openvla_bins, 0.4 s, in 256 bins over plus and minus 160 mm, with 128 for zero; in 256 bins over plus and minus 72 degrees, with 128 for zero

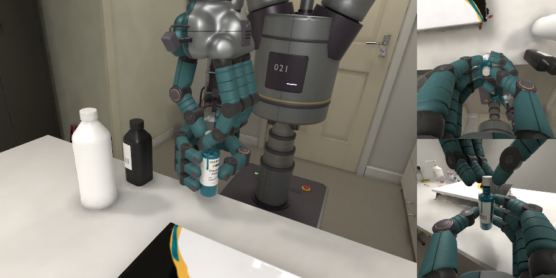R 2 67 636, -5 49 -87, -100 -8 1, 31, tips 0 -31 231, 37 28 234, 0 28 234, -37 29 234. L 3 -24 587, 0 92 39, -84 -21 50, 19, tips 0 24 231, 37 -20 234, 0 -24 235, -37 -21 233. Camera 1199, 6 -90 -42

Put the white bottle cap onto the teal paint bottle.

128 128 128 128 128 128 20 128 128 128 128 128 128 128 127 128 128 128 128 129 129 127 128 128 128 5 128 128 128 128 128 128 128 128 128 128 128 128
